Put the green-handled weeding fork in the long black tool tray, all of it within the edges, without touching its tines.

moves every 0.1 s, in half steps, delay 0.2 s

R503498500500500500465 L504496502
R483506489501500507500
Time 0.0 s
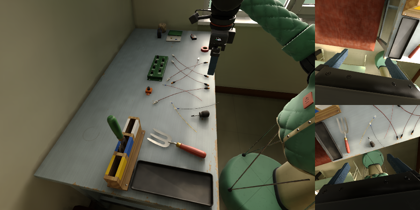C548 R541587374500600500528500596110e586551490 L495602235500600500528500596110e598563163

R452522470503500516500 L503496500
R429534455506498523500
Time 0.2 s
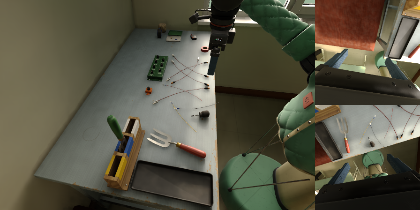C548 R540587373498600500528500596102e585551489 L495601235500600500528500596110e598563163

R416540450507498528500
R415540448506498529500
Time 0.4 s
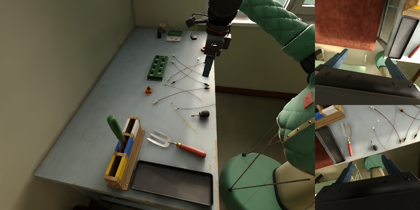C548 R532591368490600503527500596075e580551484 L495601235500600500528500596110e598563163

R415540448506498532500e451502439
R415538448507498533500e455498436
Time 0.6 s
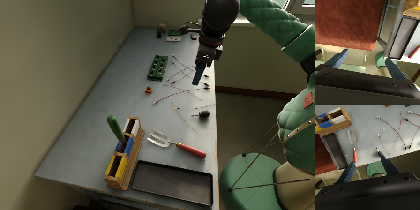C548 R522596362481598505526500596075e575552478 L495602234500600500528500596110e598563163

R415538448508498535500e453502432
R414540447507498536500e453508432
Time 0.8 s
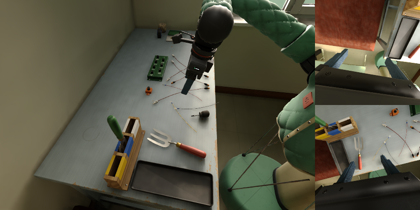C548 R513600357469595508526501597075e571551472 L495601235500600500528500596110e598563163

R415538446507498536500
R419536447506498539500
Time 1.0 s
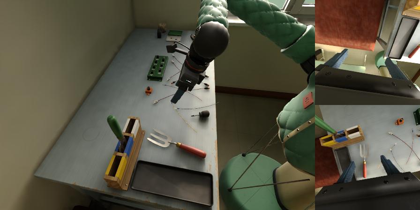C548 R504605351458590510525501597075e567551465 L495601234500600500528500596110e598563163

R421536449508498540500
R426534452508498540500e460512427
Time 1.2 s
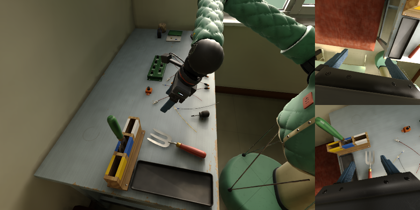C548 R495609345447584512524501597075e562552459 L495602234500600500528500596110e598563163

R434530456509498539500e464510426
R437528456509498539500e465514427
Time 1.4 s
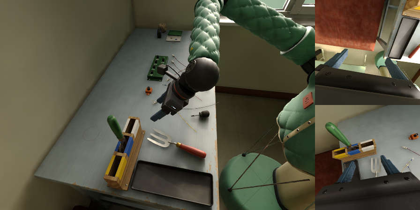C548 R486613340435575515524502597075e559552452 L495602234500600500528500596110e598563163

R443528459509498539500e465522427
R448524463506498539500e469522432
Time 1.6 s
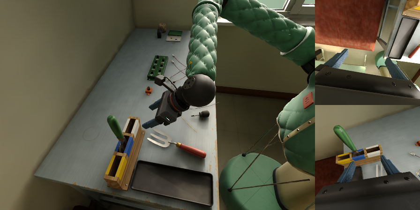C548 R479617335426565517523501597075e555553444 L495602234500600500528500596110e598563163

R455524465506498539500
R464518470508498535500
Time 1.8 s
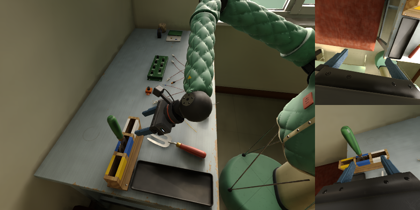C548 R473620331417554518522501598075e553554438 L495601234500600500528500596110e598563163

R474514475507498530500
R484506484504498520500
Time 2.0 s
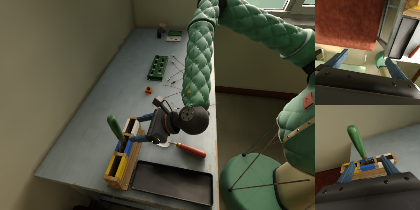C548 R469622327411542519521501598075e550556432 L495601234500600500528500596110e598563163

hold
R501496502500500503500
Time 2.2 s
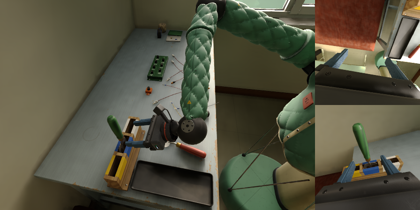C548 R467624325408535519520501598075e549558429 L495602234500600500528500596110e598563163

hold
hold
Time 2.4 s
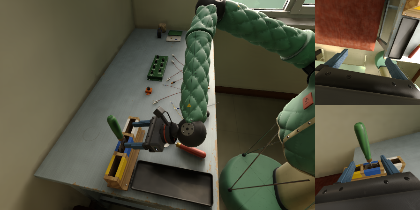C548 R467624325408534519520501598075e549558429 L495601235500600500528500596110e598563163

hold
hold
R503494503
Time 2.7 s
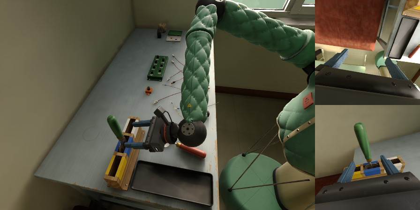C548 R467624325408534519520501598075e549558428 L495601234500600500528500596110e598563163

hold
hold
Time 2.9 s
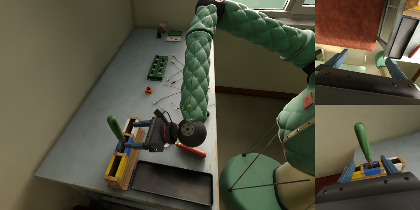C548 R467624325408534519520501598075e549558429 L495602234500600500528500596110e598563163

hold
R500498503500500500475
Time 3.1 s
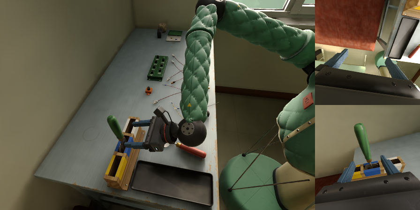C548 R467623325408534519520501598075e549558429 L495601235500600500528500596110e598563163

R484506506e493510488
R464512510e490518488
R456516510e487528487
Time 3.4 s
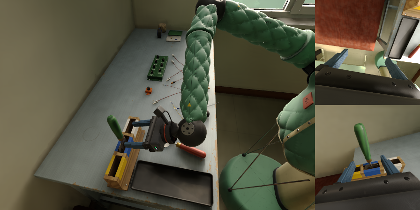C548 R466624325408534519520501598069e549558428 L495601234500600500528500596110e598563163

R459516511e487530487
R470510507
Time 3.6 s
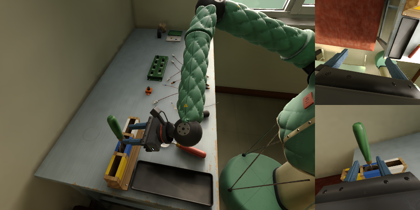C548 R461625326408534519521501598050e548560428 L495601234500600500528500596110e598563163

R480502507
R490500503
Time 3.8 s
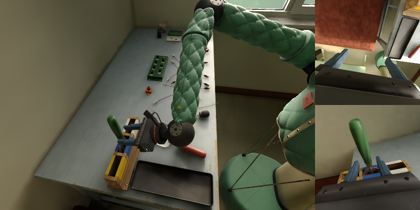C548 R457628327408534519521501598050e547561428 L495602235500600500528500596110e598563163

R495498504501500502460
R498498501501500502460
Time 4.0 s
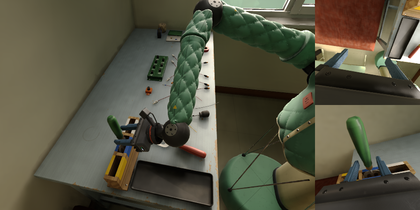C548 R455628328408534519521501598050e547562428 L495601235500600500528500596110e598563163

R500498503500500500460
R501498502500500500460
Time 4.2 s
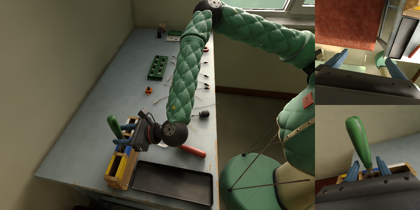C548 R454628328408533519521501598050e547562428 L495601235500600500528500596110e598563163

R504496502500500500475
hold
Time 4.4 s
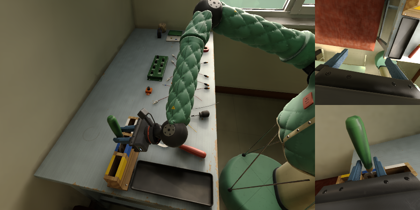C548 R454628328408533519521501598024e547563428 L495602234500600500528500596110e598563163

hold
R501496502
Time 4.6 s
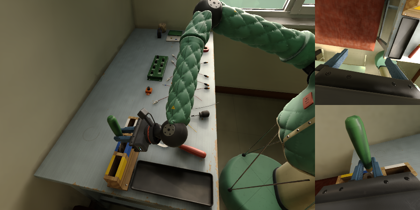C548 R454628328408533519521501598024e547563428 L495601235500600500528500596110e598563163

hold
hold
hold
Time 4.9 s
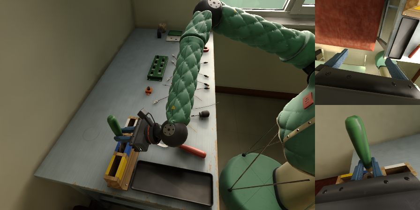C548 R454628328408534519521501598024e547563428 L495601234500600500528500596110e598563163

hold
hold
R504496502
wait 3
R503470500e501492492
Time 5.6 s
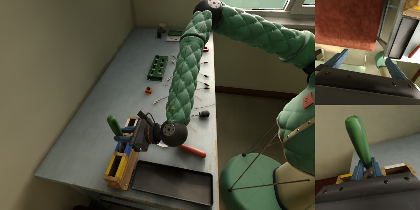C548 R454628328408533519521501598024e547563428 L495601235500600500528500596110e598563163

R503444500e507478496
R504420502e512468498
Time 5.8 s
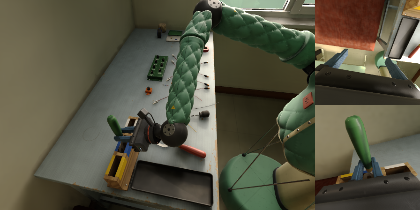C548 R454627328408533519520501598024e547561428 L495602235500600500528500596110e598563163

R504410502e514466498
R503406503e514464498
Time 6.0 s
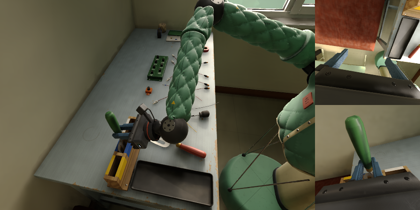C548 R454619328408534519520501598024e549557429 L495602234500600500528500596110e598563163

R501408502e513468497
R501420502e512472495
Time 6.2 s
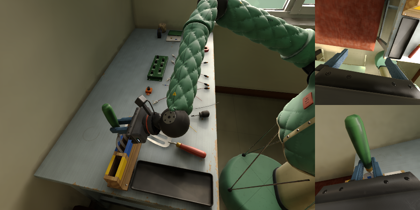C548 R454610328408534519520501598024e551552429 L495601235500600500528500596110e598563163

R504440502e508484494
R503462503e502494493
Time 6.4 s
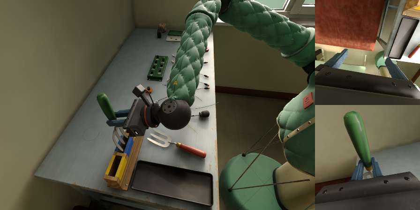C548 R454601328408534519520501598024e553548430 L495601235500600500528500596110e598563163

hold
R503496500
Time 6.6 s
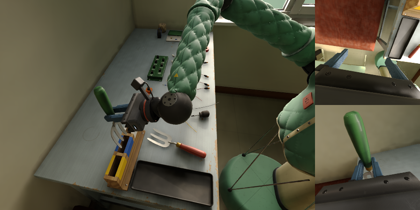C548 R454597328408534519521501598024e555546430 L495601234500600500528500596110e598563163

R503496500
R504496499499500498500
R518498490497500487500
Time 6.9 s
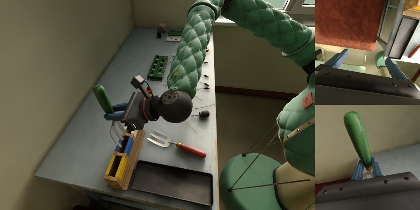C548 R454597328408534519521501598024e554546430 L495601235500600500528500596110e598563163

R531502481495500475500
R540508477493500467500e491512486
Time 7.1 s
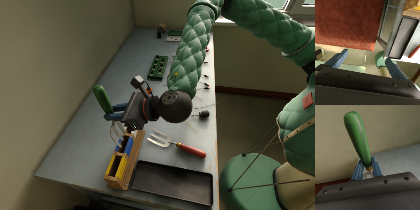C548 R454597327408535519521501598024e554546430 L495602234500600500528500596110e598563163

R543516474492498465500e489516483
R545520473492498462500e485522482
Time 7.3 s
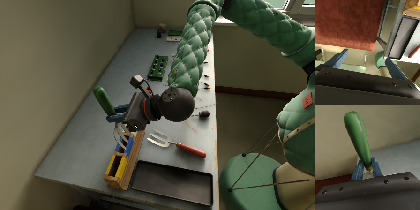C548 R458598325413545518521501598024e554546430 L495601234500600500528500596110e598563163

R543522474492500462500e480528480
R542524473492500462500e479532478
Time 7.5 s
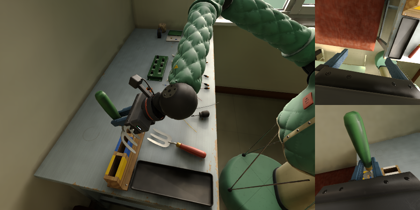C548 R463600322420557516520501598024e553548429 L495601234500600500528500596110e598563163

R543530474492500462500e478538477
R542532475493500464500e478542477
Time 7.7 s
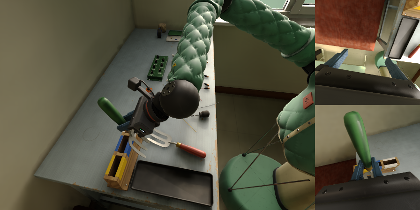C548 R467603319429569514520501598024e552550428 L495601235500600500528500596110e598563163

R543530474492500462500e477544475
R545534476492500462500e474548472
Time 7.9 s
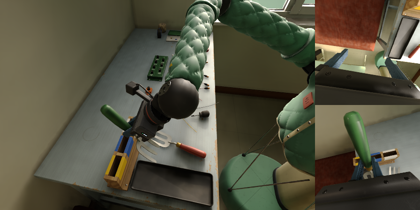C548 R471607316439578512520501598024e550553427 L495602234500600500528500596110e598563163

R542536475492500462500e477550475
R543540477492500462500
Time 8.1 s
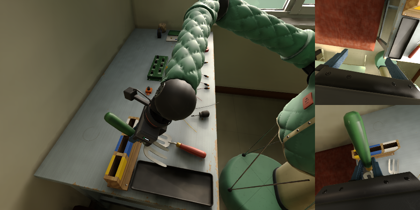C548 R476611313451586510520501598024e548557426 L495601234500600500528500596110e598563163

R540538477492500462500
R542542478492500462500
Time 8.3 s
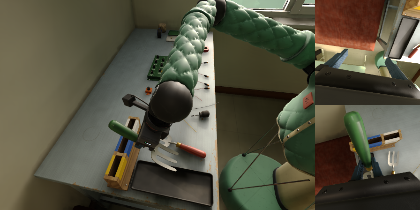C548 R480615310463593507520500598024e546562424 L495602235500600500528500596110e598563163

R540544477492500462500
R539548478492500462500
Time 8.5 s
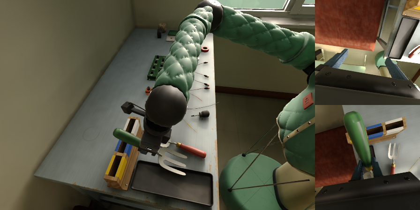C548 R484620307477597504521500598024e544568423 L495601234500600500528500596110e598563163

R537550479492500462500e479568468
R539556481492500462500e481572471
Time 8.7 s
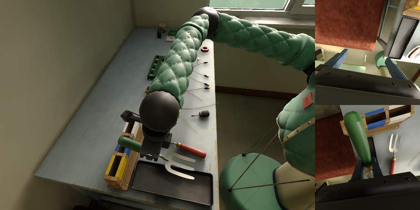C548 R488625305490600502520500598024e542575421 L495601235500600500528500596110e598563163

R534558485493500464500e481576469
R528564487493500467500e484580472
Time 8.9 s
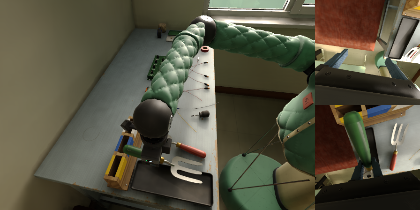C548 R492631303504600499521500598024e541581419 L495601234500600500528500596110e598563163

R519556492494500474500
R512534498497500484500
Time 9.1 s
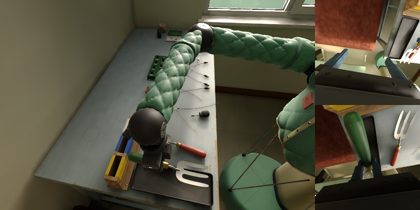C548 R495638301518598496521500598024e539588418 L495601234500600500528500596110e598563163

R506508500
hold
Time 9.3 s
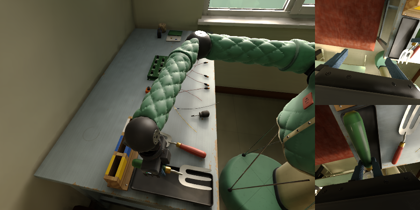C548 R496644300526596494521500598024e538593417 L495602234500600500528500596110e598563163

hold
R503524500499500498500
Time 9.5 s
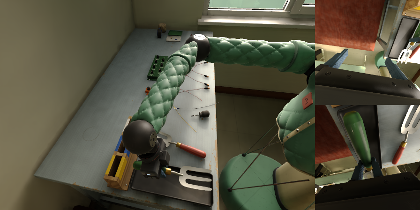C548 R497645300527596495521500598024e538594417 L495601235500600500528500596110e598563163

R503554500497500497500
R503574503499500496500
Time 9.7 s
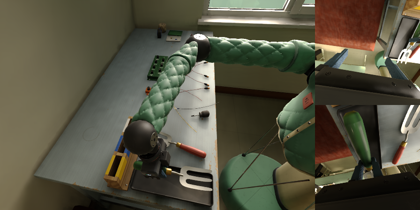C548 R497645300527596494521500598024e538595417 L495601234500600500528500596110e598563163

R503576503499500496500e497552487
R503566500e497542484
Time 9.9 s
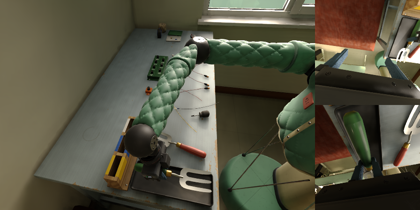C548 R497652300528596494521500598024e538600417 L495601234500600500528500596110e598563163

R503550500e498532486
R503536500
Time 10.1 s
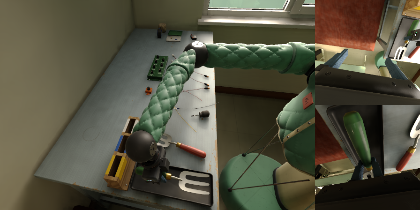C548 R497661300530595494521500598024e538604417 L495602235500600500528500596110e598563163

R503526500
R501512502
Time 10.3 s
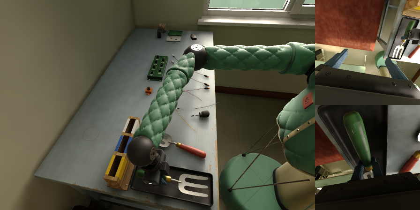C548 R497667300529595494521500598024e538607417 L495602234500600500528500596110e598563163

hold
hold
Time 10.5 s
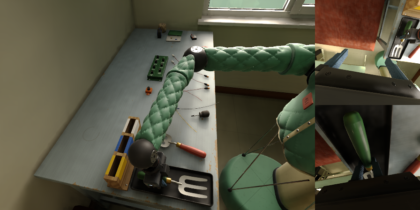C548 R497669300530595494521500598024e538608417 L495601234500600500528500596110e598563163

hold
R504498502500500500526
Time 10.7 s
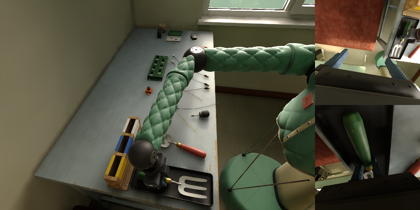C548 R497669300530595493521500598024e538608417 L495601234500600500528500596110e598563163

hold
hold
hold
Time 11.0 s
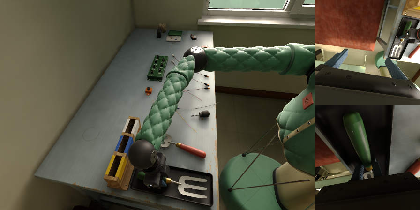C548 R497669300530595493521500598025e538608417 L495601235500600500528500596110e598563163

hold
hold
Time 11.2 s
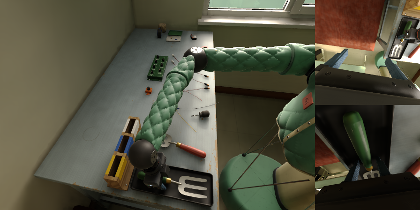C548 R497670300530595493521500598050e538608417 L495601235500600500528500596110e598563163

R501482502
R503458500
